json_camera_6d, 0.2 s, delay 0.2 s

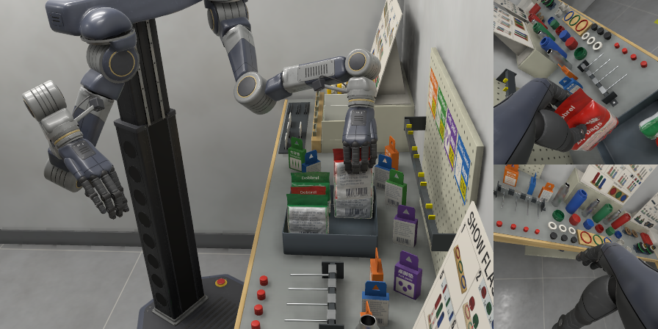R -299 74 1173, 8 88 47, 76 25 -60, 96, tips 15 -12 123, 21 106 124, 4 106 125, -13 107 122, -28 104 102. L 251 3 1318, 10 85 52, 24 -53 82, 9, tips 16 -36 123, 21 -61 125, 4 -60 125, -12 -57 122, -27 -58 109. Base. Camera 1708, -9 -87 -48
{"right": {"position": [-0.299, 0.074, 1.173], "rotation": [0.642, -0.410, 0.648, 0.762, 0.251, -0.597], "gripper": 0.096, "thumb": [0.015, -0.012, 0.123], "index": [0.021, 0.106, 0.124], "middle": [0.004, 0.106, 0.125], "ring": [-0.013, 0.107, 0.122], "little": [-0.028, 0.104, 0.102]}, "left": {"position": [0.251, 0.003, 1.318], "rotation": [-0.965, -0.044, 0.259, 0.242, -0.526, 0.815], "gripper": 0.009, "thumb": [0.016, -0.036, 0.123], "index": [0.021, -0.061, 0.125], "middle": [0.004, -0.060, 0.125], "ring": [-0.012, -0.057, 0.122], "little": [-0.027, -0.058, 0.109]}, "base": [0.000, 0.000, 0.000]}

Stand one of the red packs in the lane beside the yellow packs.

{"right": {"position": [-0.299, 0.074, 1.173], "rotation": [0.643, -0.408, 0.648, 0.762, 0.252, -0.597], "gripper": 0.096, "thumb": [0.015, -0.012, 0.123], "index": [0.021, 0.106, 0.124], "middle": [0.004, 0.106, 0.125], "ring": [-0.013, 0.107, 0.122], "little": [-0.028, 0.104, 0.102]}, "left": {"position": [0.258, -0.022, 1.361], "rotation": [-0.986, 0.010, 0.168, 0.139, -0.517, 0.845], "gripper": 0.000, "thumb": [0.016, -0.044, 0.121], "index": [0.020, -0.056, 0.124], "middle": [0.005, -0.058, 0.124], "ring": [-0.012, -0.056, 0.122], "little": [-0.027, -0.058, 0.109]}, "base": [0.000, 0.000, 0.000]}
